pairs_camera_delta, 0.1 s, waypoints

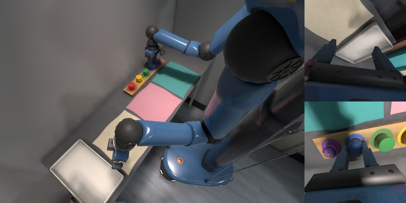R 1 -263 1002, 1 56 83, -58 68 -46, 37. L -136 204 576, -32 53 79, -2 82 -56, 94. Base. Camera 748, -1 -56 -83

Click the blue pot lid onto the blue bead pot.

R: position x=+0 y=+2 z=+3 rotation rx=-0.1 ry=+0.1 rz=+0.0 grip=-5 | L: position x=+0 y=-1 z=+1 | base forward=+0 left=+0 turn_left=+0.0
